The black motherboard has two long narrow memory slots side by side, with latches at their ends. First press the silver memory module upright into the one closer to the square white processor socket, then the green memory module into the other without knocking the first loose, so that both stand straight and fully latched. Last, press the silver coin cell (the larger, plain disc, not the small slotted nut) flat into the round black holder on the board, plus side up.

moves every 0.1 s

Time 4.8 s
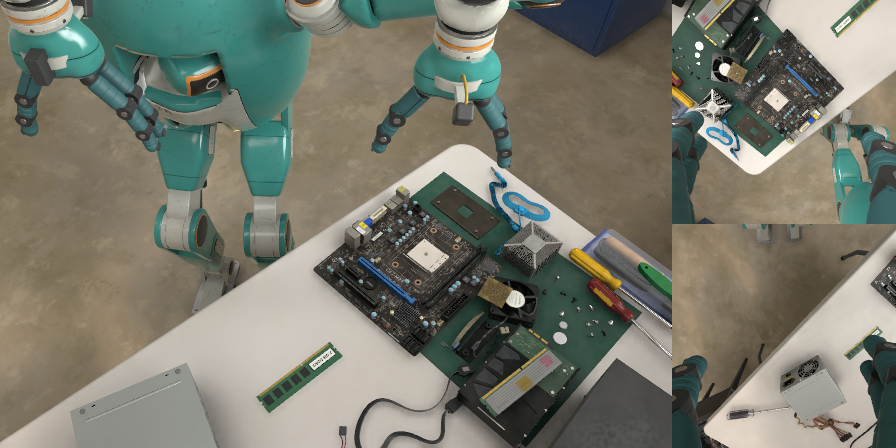C553 R432627376500600501600500491126t500425646i512574647m488574647e364583404 L534636377500600500400500508126t500575645i512426647m488426647e570611434

Lt500499500i500501500m500501500
L502509500500496500500t500491500i500509500m500509500
L506522500500489500500t500488500i500512500m500512500
L508530501500485500500t500489500i500511500m500511500
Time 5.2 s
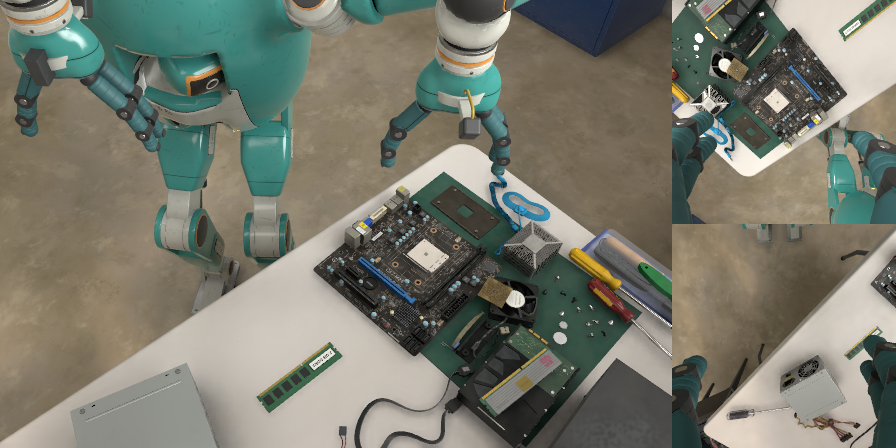C553 R432627376500600501600500491126t500425646i512574647m488574647e364583404 L536642377500600501400500497112t500565646i512436647m488436647e570608439

L509532501500484500500t500492500i500511500m500511500
L508532500500484500500t500493500i500509500m500509500
L508532500499484500500t500494500i500504500m500504500
L509531500499484500500t500494500i500504500m500504500
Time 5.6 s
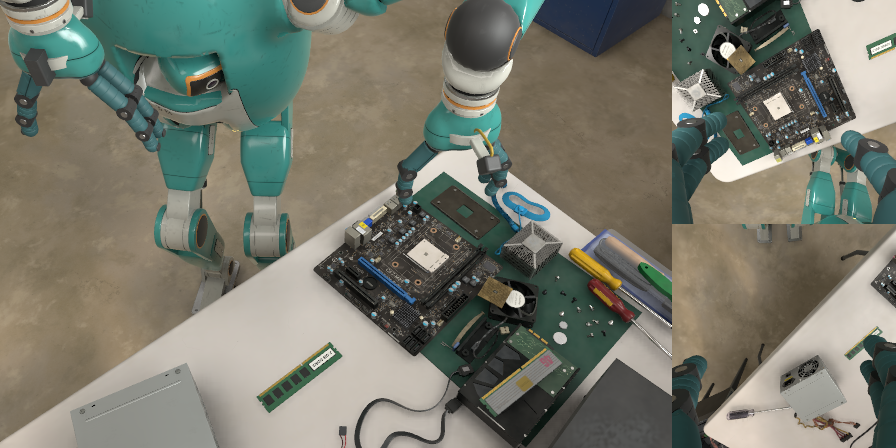C553 R432627376500600501600500491126t500425646i512574647m488574647e364583404 L540656378500600500404500473095t500557646i512445647m488445647e568600447

L509531501500484500500t500497501i500506500m500506500
L509532500500484500500t500502500i500502500m500502500
L509532500499484500500t500501500i500501500m500501500
L509531501499484500500t500488500i500509500m500509500
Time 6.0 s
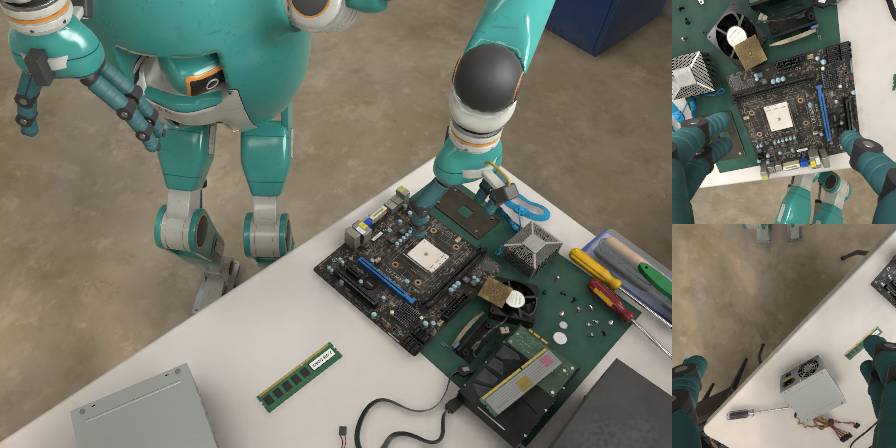C553 R432627376500600501600500491126t500425646i512574647m488574647e364583404 L544670378500600500413500451091t500556646i512448647m488448647e567599448

L508531501500484500500t500498499i500499500m500499500
L508532500500484500500t500500499
L509533500500484500500
L509532500499484500500
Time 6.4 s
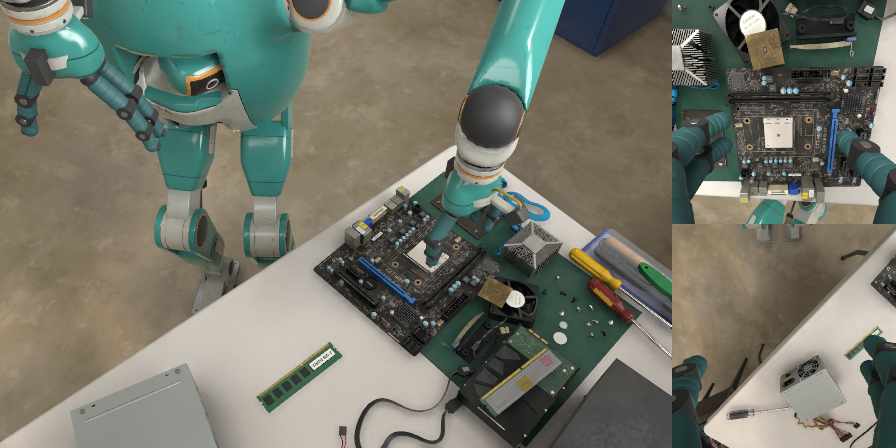C553 R432627376500600501600500491126t500425646i512574647m488574647e364583404 L548685378500600500427500431089t500554646i512448647m488448647e568600446

L509532500499484500500
L506523500500489500500
L503510500500495500500
hold
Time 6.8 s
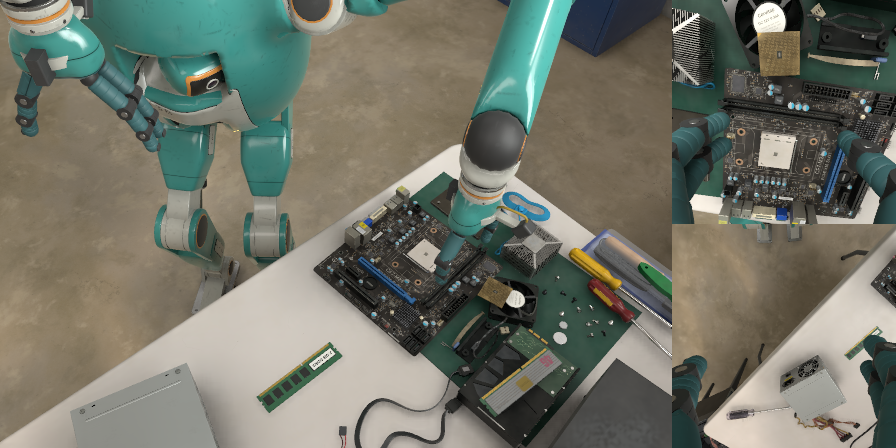C553 R432627376500600501600500491126t500425646i512574647m488574647e364583404 L550693379500600500438500422089t500554645i512447647m488447647e569602444

hold
hold
L500502500
L499511501
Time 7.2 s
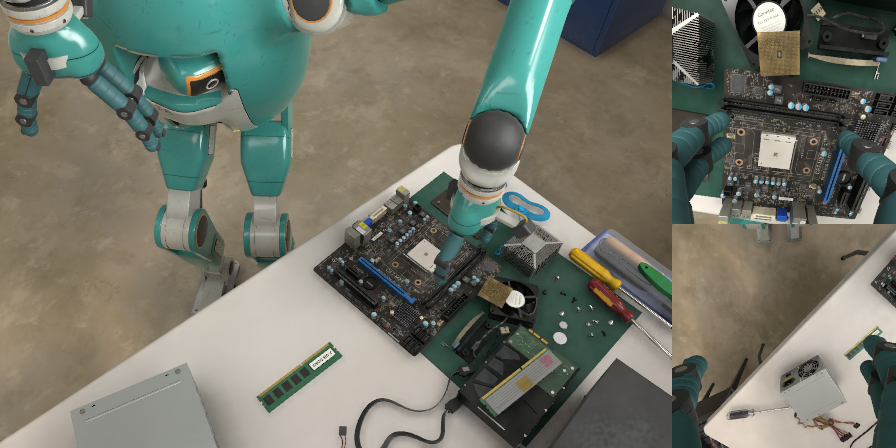C553 R432627376500600501600500491126t500425646i512574647m488574647e364583404 L550693379500600500437500422090t500554645i512447647m488447647e569602444

L498521502
L498526502
L499524502
L499515501
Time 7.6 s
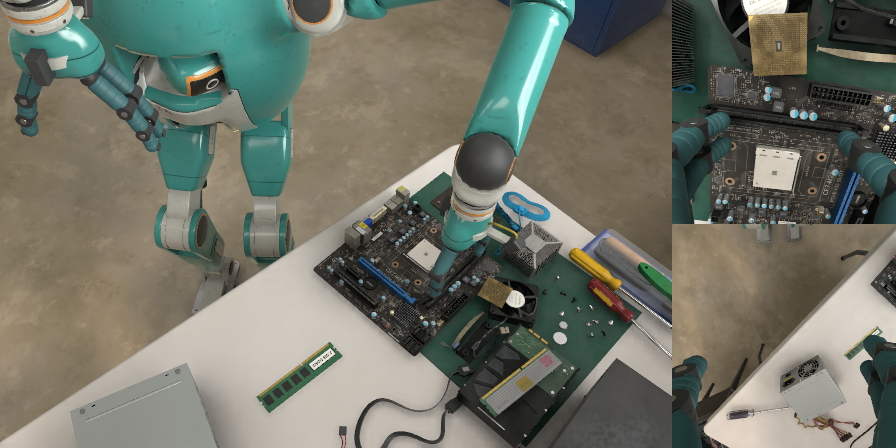C553 R432627376500600501600500491126t500425646i512574647m488574647e364583404 L549703380500600500437500422090t500554645i512447647m488447647e570607441

hold
L500500500499500499500
hold
hold
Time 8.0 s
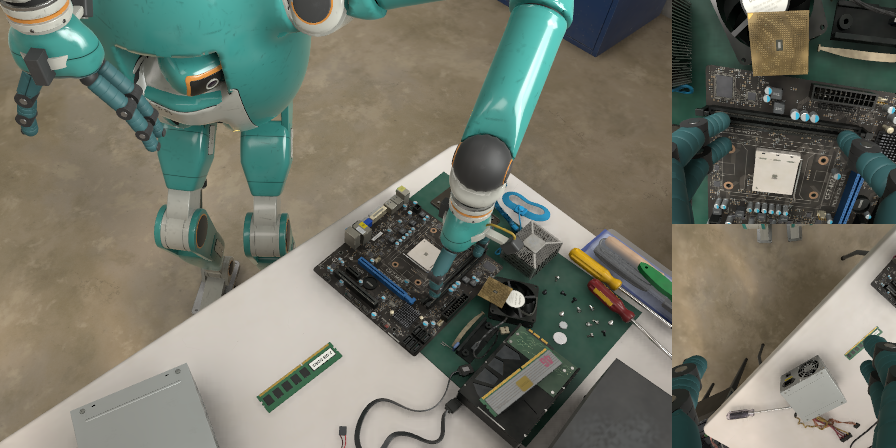C553 R432627376500600501600500491126t500425646i512574647m488574647e364583404 L549704380501600499437500422090t500554645i512447647m488447647e570607441

hold
L500501500
L500503500
L500504500
L500503500
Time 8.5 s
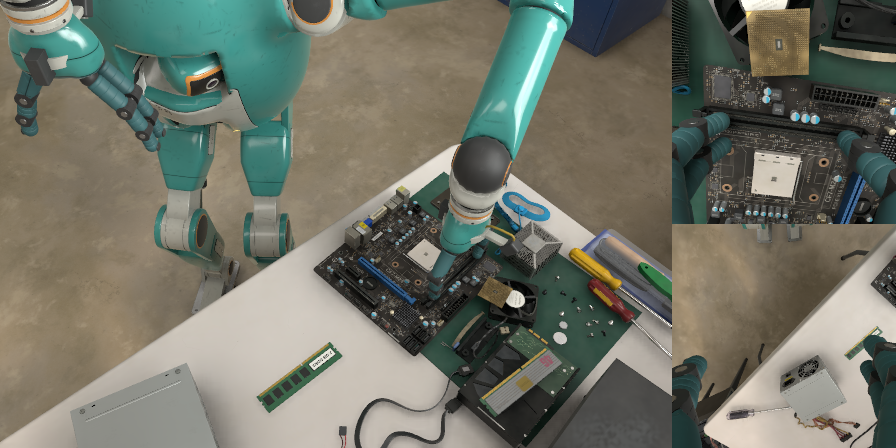C553 R432627376500600501600500491126t500425646i512574647m488574647e364583404 L549705380501600499437500422090t500554645i512447647m488447647e570608441

L500500500
hold
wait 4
L500499500t500504500i500496500m500496500
L500498500t500510500i500489499m500490499
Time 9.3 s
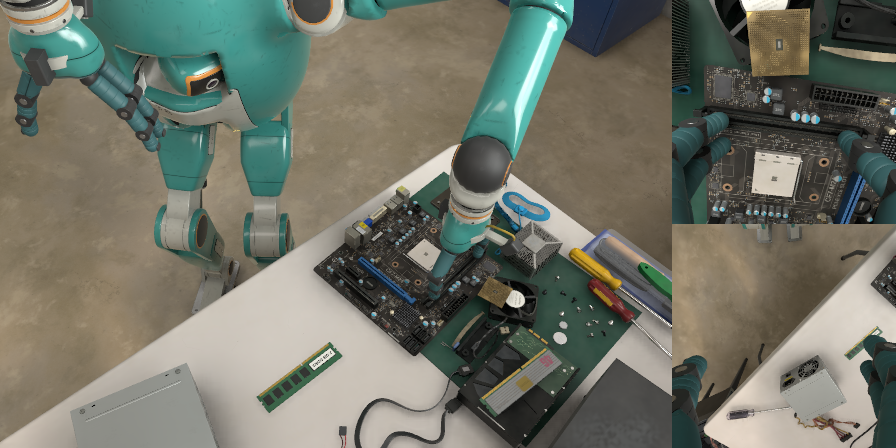C553 R432627376500600501600500491126t500425646i512574647m488574647e364583404 L549704380501600499437500422093t500556646i512445647m488446647e570608441

Lt500509500i500490500m500491500
hold
Lt500505499i500493499
Lt500505499i500492498
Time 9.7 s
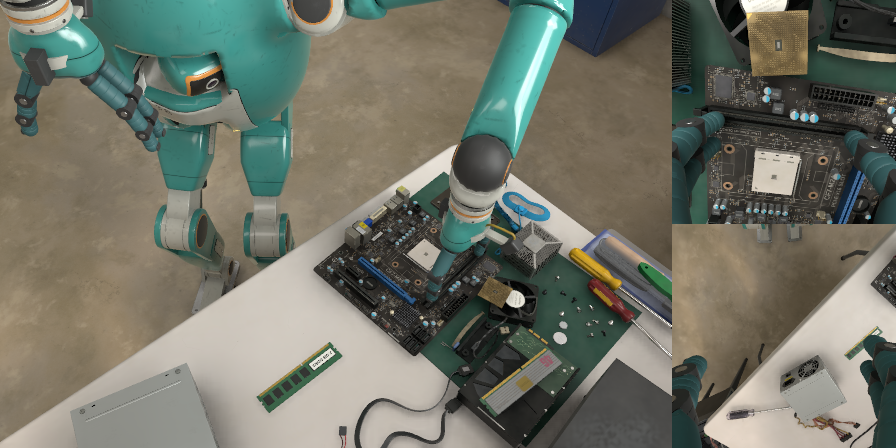C553 R432627376500600501600500491126t500425646i512574647m488574647e364583404 L549704379501600499437500422103t500560646i512442648m488438647e570607441

Lt500506499i500491498
Lt500506499i500490498
Lt500506499i500490498
Lt500506499i500489498
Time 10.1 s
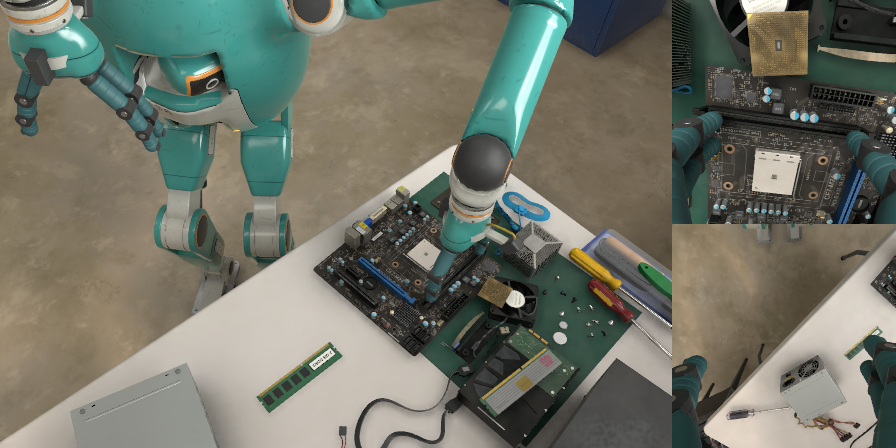C553 R432627376500600501600500491126t500425646i512574647m488574647e364583404 L549704380501600499437500422106t500562646i512440647m488438647e570607441

Lt500506498i500489497
Lt500496500i500500499m500504500
Lt500495500i500503500
L500501500i500504500m500504500
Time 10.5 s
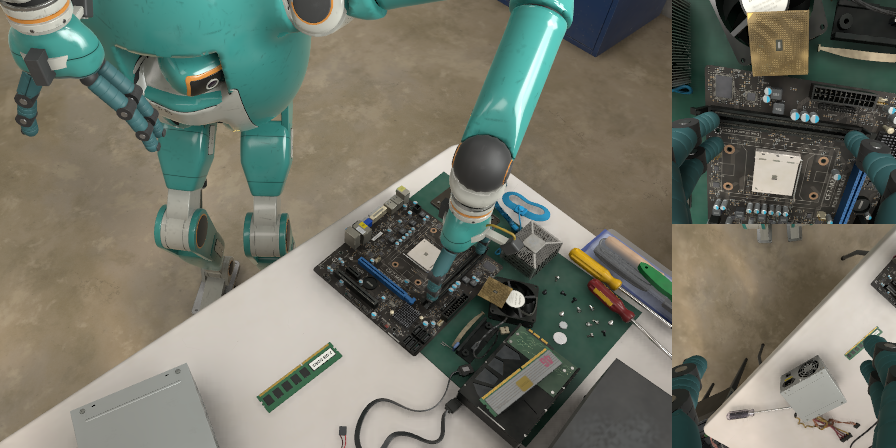C553 R432627376500600501600500491126t500425646i512574647m488574647e364583404 L549704380501600499437500422102t500560646i512440647m488441647e570607441

Lt500497500i500505500m500504500
Lt500498500i500504500m500504500
Lt500501500i500504500m500504500
Lt500491501i500508501m500508501
Lt500499500i500502500m500502500
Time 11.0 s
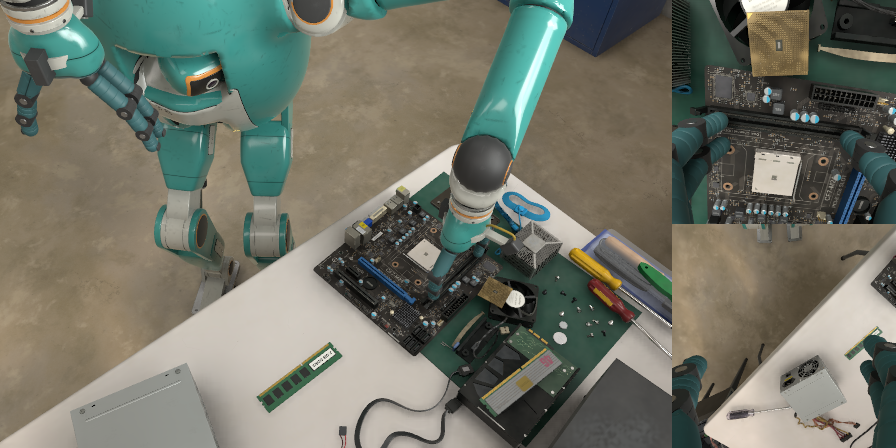C553 R432627376500600501600500491126t500425646i512574647m488574647e364583404 L549704380501600499437500422090t500554646i512447647m488448647e570607441

Lt500495500i500505500m500504500
Lt500486500i500512500m500511500
Lt500501500i500498500m500498500
hold
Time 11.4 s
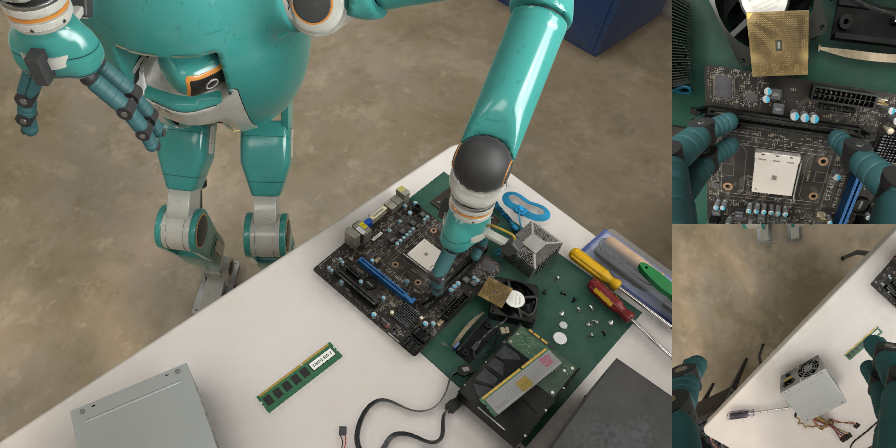C553 R432627376500600501600500491126t500425646i512574647m488574647e364583404 L549704379501600499437500422080t500549646i512452647m488452647e570607441

L500498500t500509499
L500495500
L500489500
L500483500
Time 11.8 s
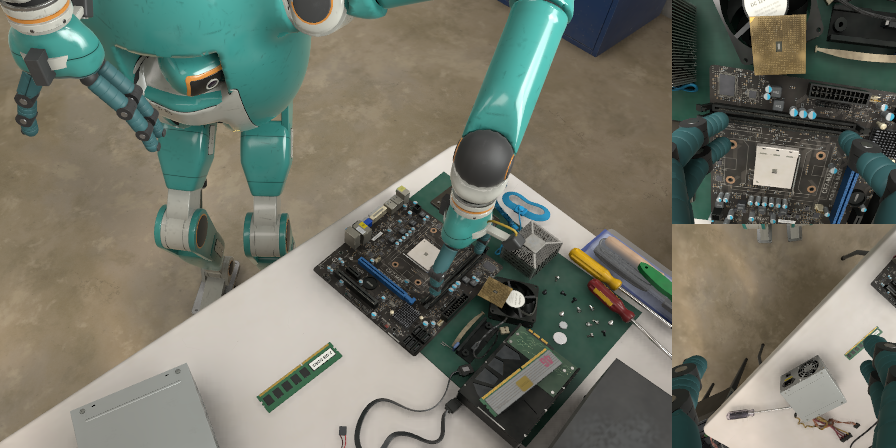C553 R432627376500600501600500491126t500425646i512574647m488574647e364583404 L549701379501600499437500422092t500555645i512446647m488447647e570606442

L500483501
L500491501
hold
hold
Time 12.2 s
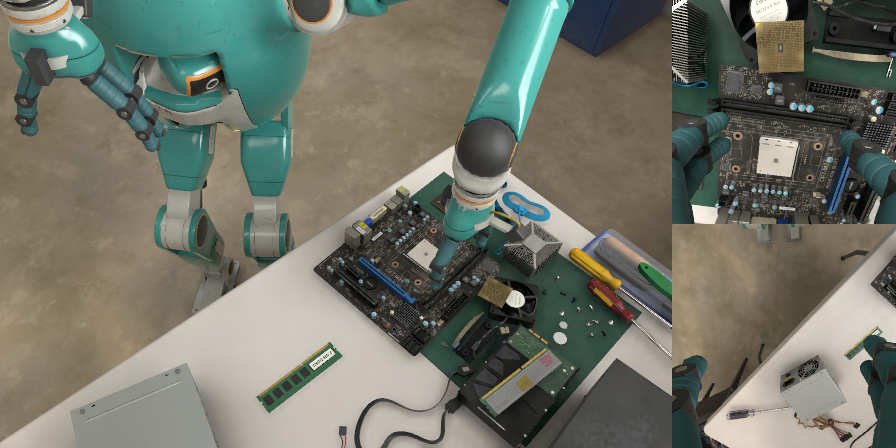C553 R432627376500600501600500491126t500425646i512574647m488574647e364583404 L549697380501600499437500422092t500555645i512446647m488447647e569603443

hold
L499508501
L497516502500500501500
L498517502
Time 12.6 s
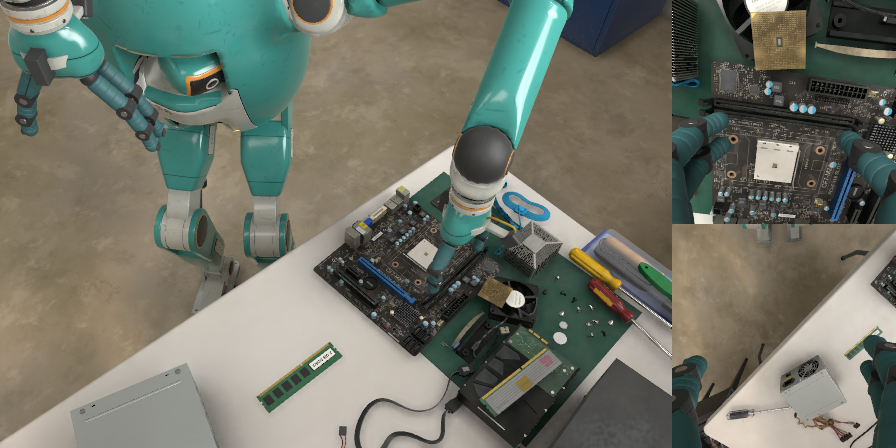C553 R432627376500600501600500491126t500425646i512574647m488574647e364583404 L548702380500600499437499422092t500555645i512446647m488447647e569605442

L499512501
L499506501
hold
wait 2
Lt500507500i500492499m500492499
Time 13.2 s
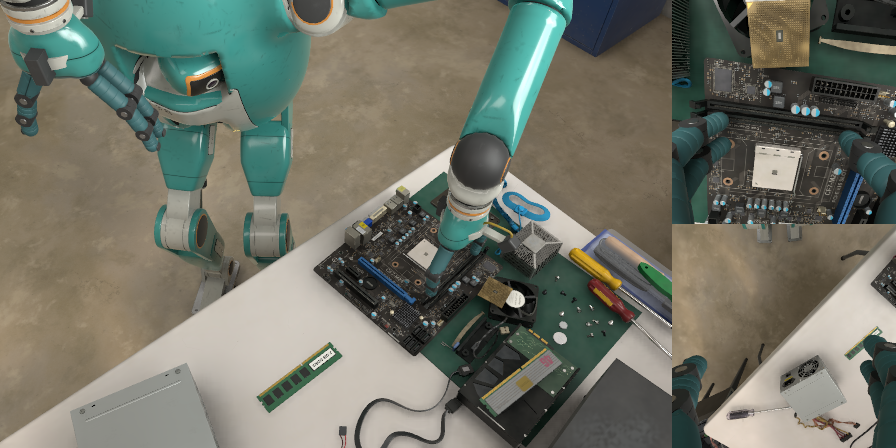C553 R432627376500600501600500491126t500425646i512574647m488574647e364583404 L548704380500600499437499422092t500555645i512446647m488447647e570606441

Lt500508500m500491499
Lt500507500i500493500
Lt500505500
L500501499t500505499i500498500
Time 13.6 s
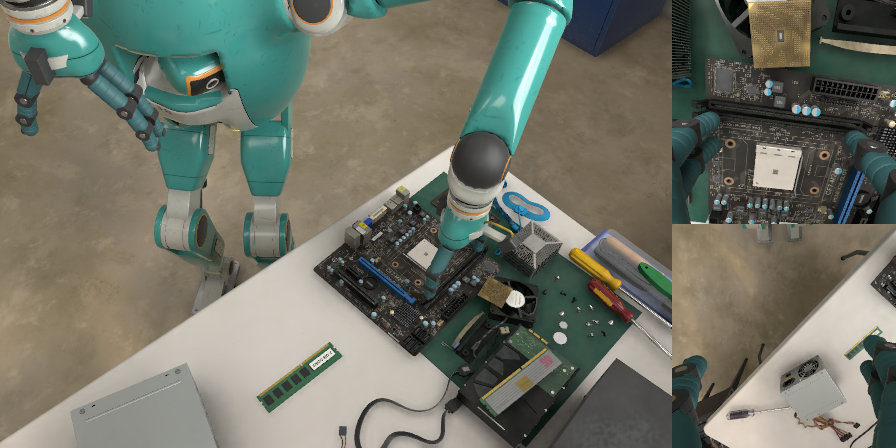C553 R432627376500600500600500491126t500425646i512574647m488574647e364583404 L548704381500600499437499422105t500561646i512439647m488438646e570606442

Lt500505499
Lt500505499
hold
Lt500504499i500497499
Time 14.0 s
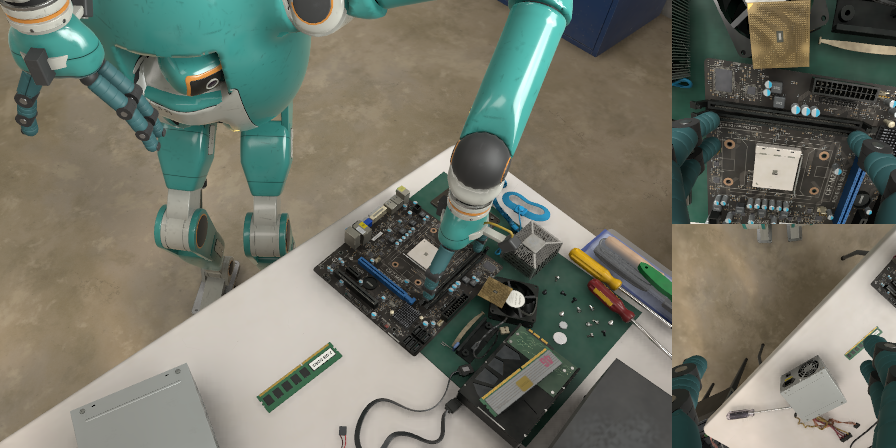C553 R432627376500600500600500491126t500425646i512574647m488574647e364583404 L548704380500600499437499422108t500563645i512439647m488438646e570606441

hold
hold
hold
Li500497500
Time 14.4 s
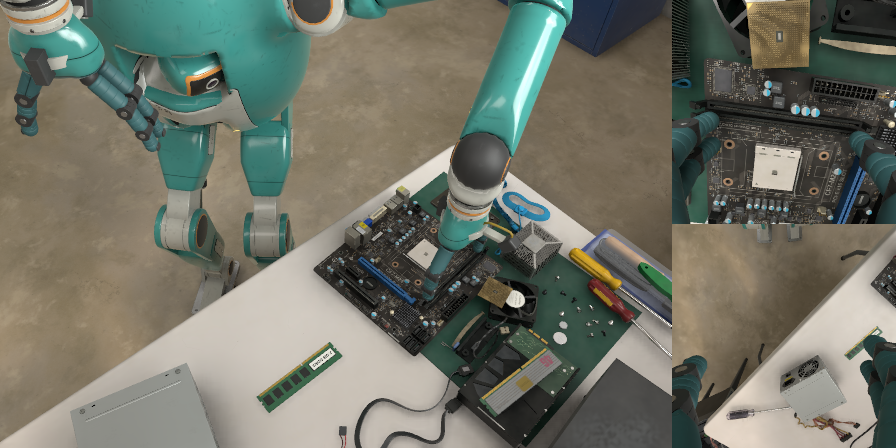C553 R432627376500600501600500491126t500425646i512574647m488574647e364583404 L548704380500600499437499422109t500564645i512439647m488438646e570606441

hold
Li500496500
hold
Lt500502500
